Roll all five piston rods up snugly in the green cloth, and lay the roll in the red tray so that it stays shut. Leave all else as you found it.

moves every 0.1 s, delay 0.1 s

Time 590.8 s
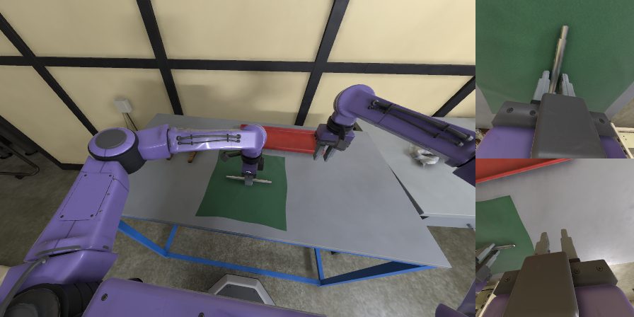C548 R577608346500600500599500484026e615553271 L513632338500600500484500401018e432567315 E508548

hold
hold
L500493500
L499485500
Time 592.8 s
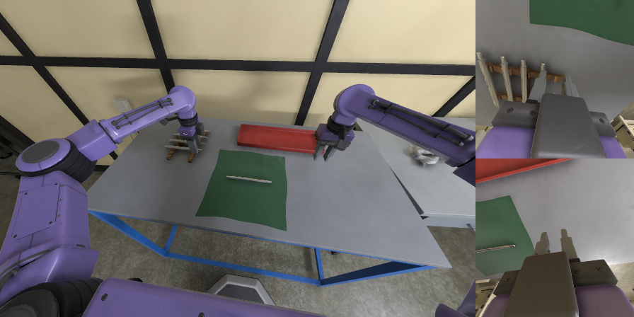C548 R577608346500600500599500484026e615553271 L456619372500600500484500401033e404567306 E508548

L453501525
L467500518
L481500511
hold
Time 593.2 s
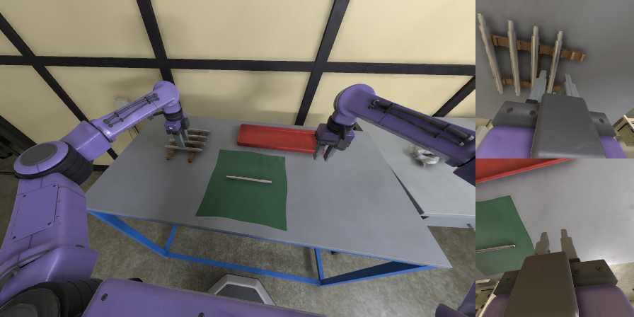C548 R577608345500600500599500484026e615553271 L442619379500600500484500401033e403568305 E508548

hold
hold
hold
L500504500
L500509500500499500494
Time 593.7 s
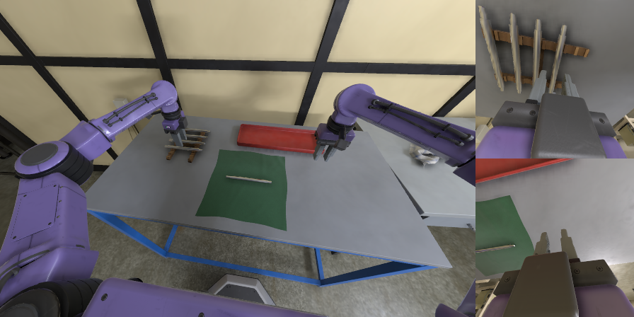C548 R577608346500600500599500484026e615553271 L440619380500600500484500401033e403568305 E508548

L499519500
L498526500
L498527500
L498522500
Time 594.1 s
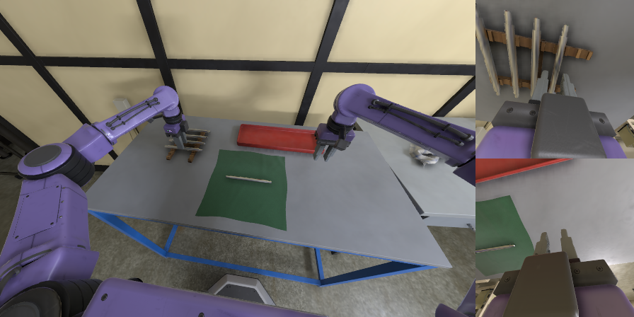C548 R577608346500600500599500484026e615553271 L440625380500600500485500401027e403571305 E508548

L499514500
L500507500500500500497
hold
L500501500500500500482
